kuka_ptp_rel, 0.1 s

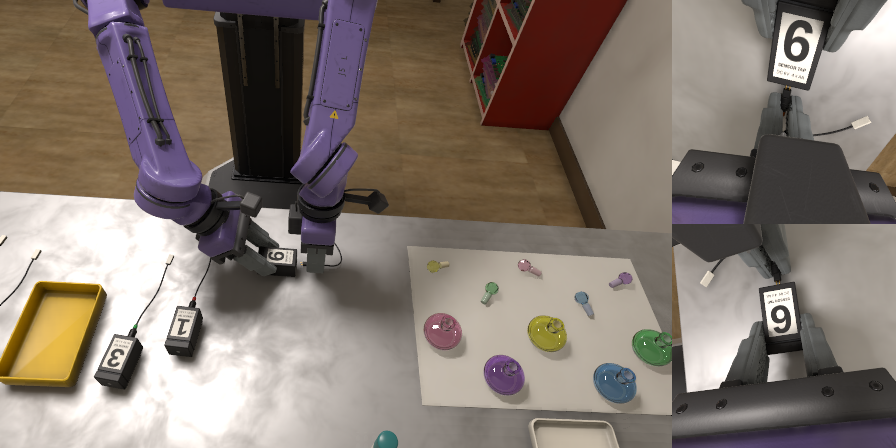R joints 94 -16 17 32 43 -63 109, 634 95 30, 1 61 -79, 100 -1 0, 35. L joints 117 -6 4 68 11 -48 -70, 635 176 25, 13 0 -99, -99 2 -13, 9. Torso joints 711. Camera 1052 163 682, -60 6 -80, -2 100 8

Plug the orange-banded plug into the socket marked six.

R: PTP_REL {A1 -0.04, A2 -0.01, A3 -0.01, A4 -0.07, A5 0.00, A6 -0.03, A7 0.03}
R: GRIP(24.4)
L: PTP_REL {A1 0.35, A2 -0.25, A3 0.02, A4 0.72, A5 -0.23, A6 1.15, A7 -0.10}
L: GRIP(0.0)
